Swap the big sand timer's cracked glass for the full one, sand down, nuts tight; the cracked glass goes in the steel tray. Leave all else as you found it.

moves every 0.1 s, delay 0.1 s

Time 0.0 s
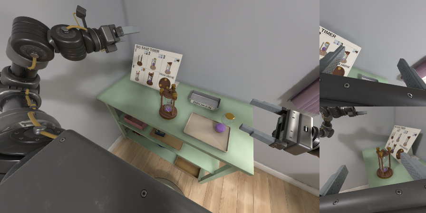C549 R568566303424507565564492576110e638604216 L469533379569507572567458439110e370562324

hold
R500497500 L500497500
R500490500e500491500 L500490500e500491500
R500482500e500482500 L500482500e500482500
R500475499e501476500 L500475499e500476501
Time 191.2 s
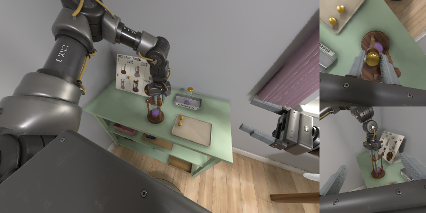C549 R568566303424507565564492576110e638604216 L498614359500600500404500471032e445515351

L500500500500445500500
L500499500500445500500
L500500500500446500500e497505502
L500500500500446500500
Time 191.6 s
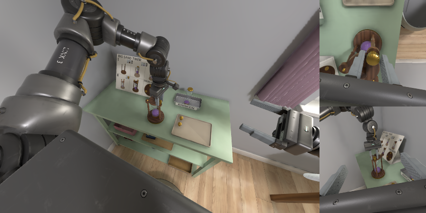C549 R568566303424507565564492576110e638604216 L498614359500600500452500412032e443518353

L500500500500446500500
L500500500500446500500
L500500499500445500500
L500500500500445500500e499504501
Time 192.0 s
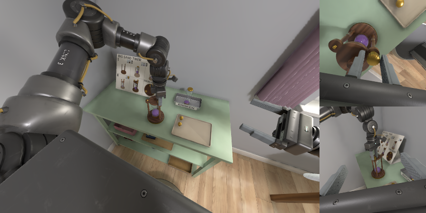C549 R568566303424507565564492576110e638604217 L498614359500600500526500403032e442521354

L500500500500445500500
L500500500500446500500
L500500499500446500500
L500500500500446500500e502500500
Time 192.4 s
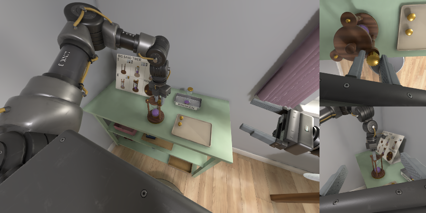C549 R568566303424507565564492576110e638604217 L498614359500600500586500449032e441523354

L499500500500446500500e503494498
L500499500500446500500
L500500499500446500500
L500500500500457500500
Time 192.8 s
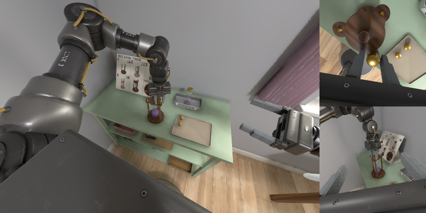C549 R568566303424507565564492576110e638604217 L498614359500600500598500522032e441523354

L499500501500477500500
L500500500
hold
L500500499500501501490
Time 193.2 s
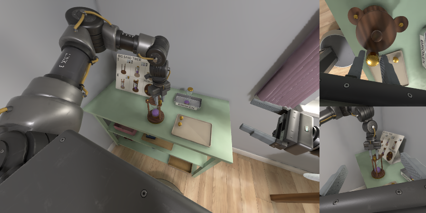C549 R568566303424507565564492576110e638604216 L498614359500600500581500558032e441525355

hold
hold
hold
hold
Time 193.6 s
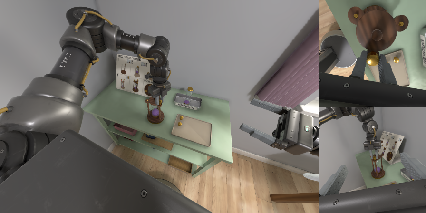C549 R568566303424507565564492576110e638604217 L498614358500600500582500558024e441525355

L500500500500500500497
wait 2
L500500500500520500500e501493498
L500500500500540500500
L500500500500550500500
L500500500500551500500
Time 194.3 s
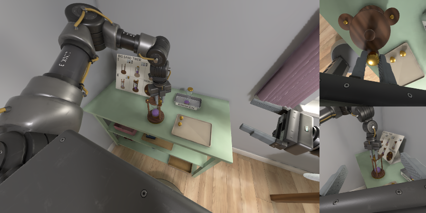C549 R568566303424507565564492576110e638604217 L498614359500600500597500526024e442523354

L500500500500552500500
L500500500500552500500e501493498
L499500500500551500500
L499500500500551500500
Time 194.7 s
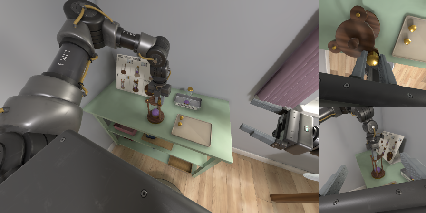C549 R568566303424507565564492576110e638604217 L498614359500600500589500455024e442521354

L499500500500552500500e503492497
L500500500500552500500
L499500500500551500500
L499500500500551500500
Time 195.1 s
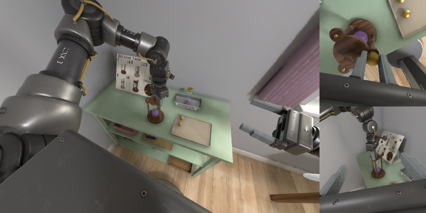C549 R568566303424507565564492576110e638604217 L498614358500600500537500407024e443518353

L499500500500551500500e503493497
L500500500500549500500
L500500500500532500500
L500500500500513500500
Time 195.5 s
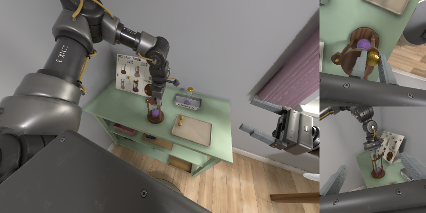C549 R568566303424507565564492576110e638604217 L498614358500600500470500405025e444515352

hold
hold
L500500500500500500518
hold
hold
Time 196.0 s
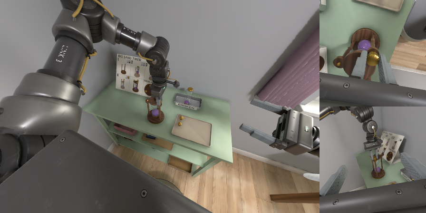C549 R568566303424507565564492576110e638604216 L498614358500600500465500406024e444515352

hold
L500498500500498500500
L500490500500491500500
L502483500500482500500
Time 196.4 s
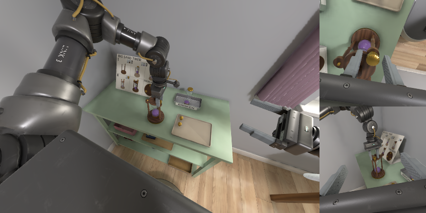C549 R568566303424507565564492576110e638604216 L498614358500600500466500406042e444515351

L510492500500476500500
L520508501500472500500
L529525502500465500500
L535533503500458500500e537528506
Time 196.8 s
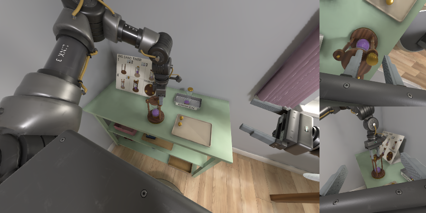C549 R568566303424507565564492576110e638604217 L502612359500600500497500400042e447515352

L537538502500454500500e540533505
L537538501500453500500e539536503
L537538501501452500500e538540501
L536538502501453500500e536540498
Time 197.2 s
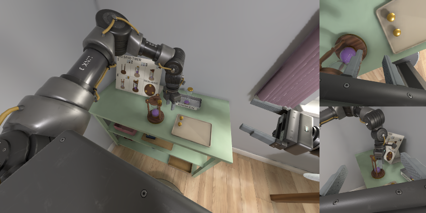C549 R568566303424507565564492576110e638604216 L517626359500600499556500417042e462528354

L535537502501455500500e534537495
L533535502501457499500
L528530501501462499500
L523525501500469499500
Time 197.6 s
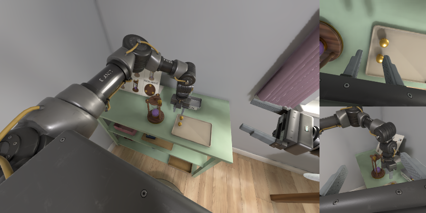C549 R568566303424507565564492576110e638604216 L531641360499600500594500467042e477544352

L513515501500482500500
L505505501501493500500
hold
hold
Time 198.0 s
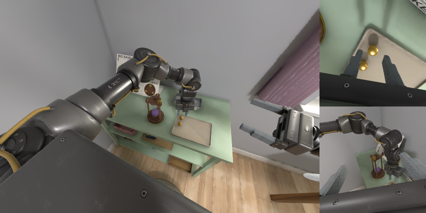C549 R568566303424507565564492576110e638604216 L537648361500600500600500496042e484552349

hold
L500508500
L500515500
L499518500
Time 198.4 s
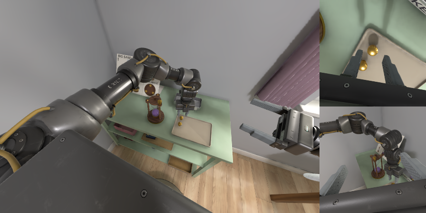C549 R568566303424507565564492576110e638604217 L537649361500600500600500496042e484552349

L499515500
L500513500
L500510500
L500508500
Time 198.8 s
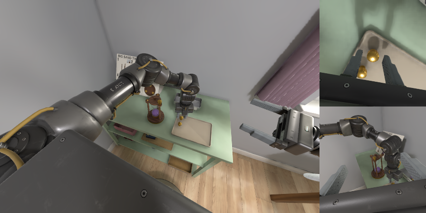C549 R568566303424507565564492576110e638604217 L537655361500600500600500496042e485557349

L500505500
L500502500
hold
L500500500500500500460
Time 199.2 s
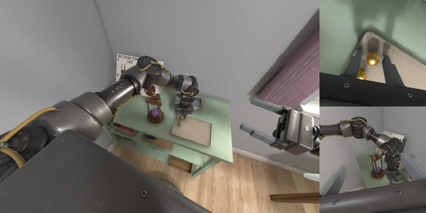C549 R568566303424507565564492576110e638604217 L537658361500600500600500496042e485559348

L500500500500500500460
L500500500500500500460
L500500500500500500471
hold
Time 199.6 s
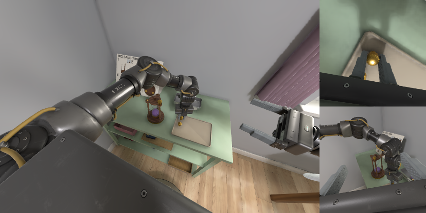C549 R568566303424507565564492576110e638604217 L537658361500600500600500496024e485559348

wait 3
L498482500500482500500
L496465501500464500500
L491455504500454500500e483476509
L484457506499452500500e480470509
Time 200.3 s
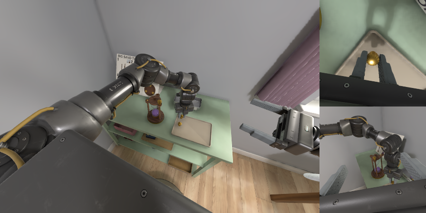C549 R568566303424507565564492576110e638604216 L537651361500600501598500520024e482556350

L478458509499451500500e476465509
L474462510499451500500e472463508
L470464512500451500500e470468507
L468466513500451500500e470470505
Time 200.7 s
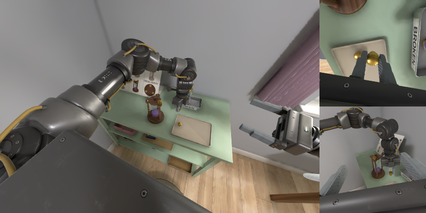C549 R568566303424507565564492576110e638604216 L529635364500600500564500577024e473543353

L468468513499452500500e470471503
L467469513499451500500e469474502
L466470514499451500500e469474500
L466471514500452500500e470474498
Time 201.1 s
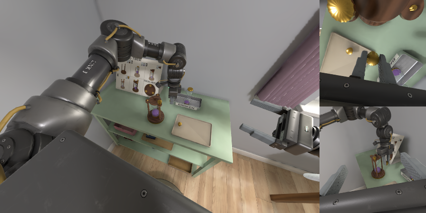C549 R568566303424507565564492576110e638604216 L516621370500600500500500600024e460531355

L465472514500452501500e470477497
L466474513500454501500e471483497
L469478512499459500500e475484496
L475482510500467500500e480487496
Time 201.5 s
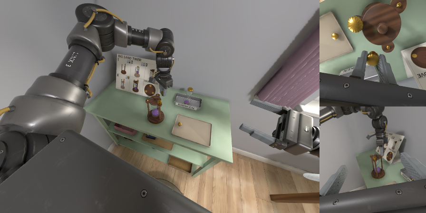C549 R568566303424507565564492576110e638604216 L502610375500600500438500578024e447522354

L486489506500480500500e489491497
hold
hold
L501500500
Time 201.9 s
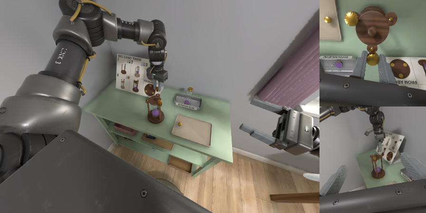C549 R568566303424507565564492576110e638604216 L495605378500600500416500554024e442518353

hold
L499504500500500500508
L500510500
L501515500
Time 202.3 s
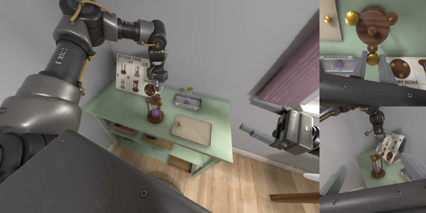C549 R568566303424507565564492576110e638604216 L495606378500600500416500555024e442519353

L501516500
L500514500
L499510500
L499506500500512500500
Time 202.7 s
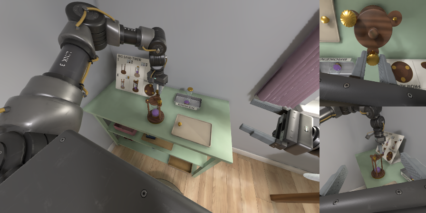C549 R568566303424507565564492576110e638604216 L495612378500600500416500555024e442523354

L500502500500533500500
L500501500500549500500e504491497
L500501500500554500500
L500501500500556500500
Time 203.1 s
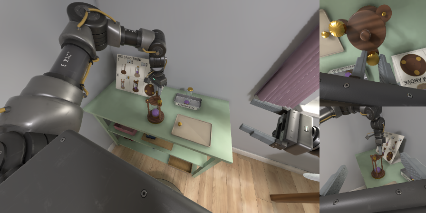C549 R568566303424507565564492576110e638604217 L495613378500600500443500582024e443522354

L500501500500556500500e501497499
L500501500500556500500e500500500
L500501500500556500500e499503501
L500501500500556500500
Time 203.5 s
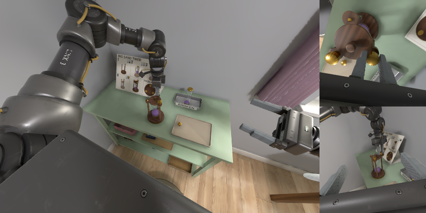C549 R568566303424507565564492576110e638604217 L495613378500600500517500598024e443520353

L500501500500555500500e500500500
L500501500500556500500
L500501500500556500500e499500500
L500501500500556500500e499503501
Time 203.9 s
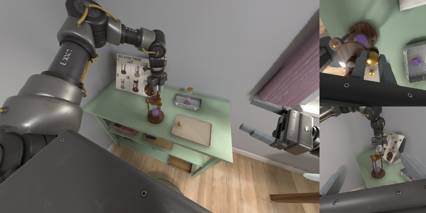C549 R568566303424507565564492576110e638604217 L495613378500600500582500557024e444519353

L500501500500555500500
L500501500500555500500e499502501
L500501500500555500500
L500501500500556500500e498503501
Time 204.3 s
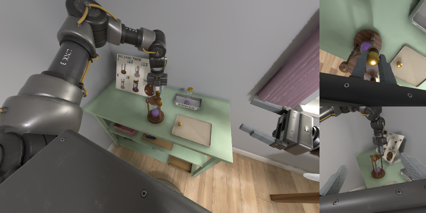C549 R568566303424507565564492576110e638604217 L495613378500600500599500483024e444520353

L500501500500556500500
L500501500500555500500e499501500
L500501500500555500500e499501500
L500501500500555500500
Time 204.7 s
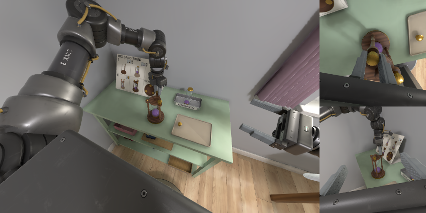C549 R568566303424507565564492576110e638604217 L495613378500600500557500418024e444520353

L500501500500556500500e499502501
L500501500500556500500
L500501500500556500500e499503501
L500501500500555500500
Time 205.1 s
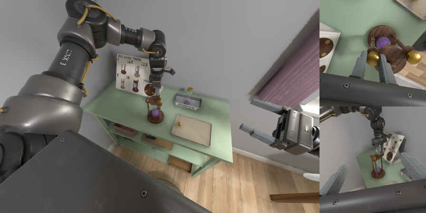C549 R568566303424507565564492576110e638604216 L495613378500600500483500401024e444520353

L500501500500555500500
L500501500500556500500
L500501500500556500500
L500501500500544500500
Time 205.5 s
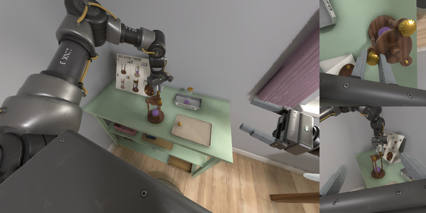C549 R568566303424507565564492576110e638604217 L495613378500600500418500442024e444518353

L500501500500522500500
hold
L500501500500501500500
hold
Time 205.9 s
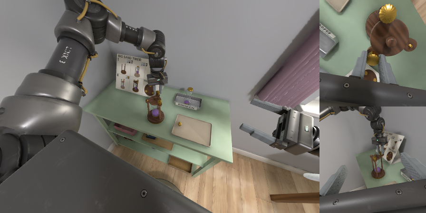C549 R568566303424507565564492576110e638604217 L495613378500600500402500479024e445516352

hold
L500501500500499500510
L500501500500499500508
hold
hold
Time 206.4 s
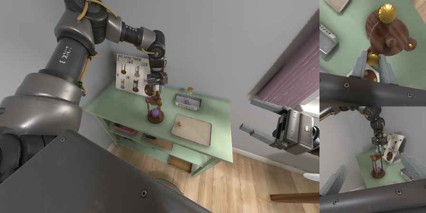C549 R568566303424507565564492576110e638604217 L495613378500600500402500479030e445516352

L500499500500496500500
L500499500500476500500
L500500500500455500500
L499500500500443500500
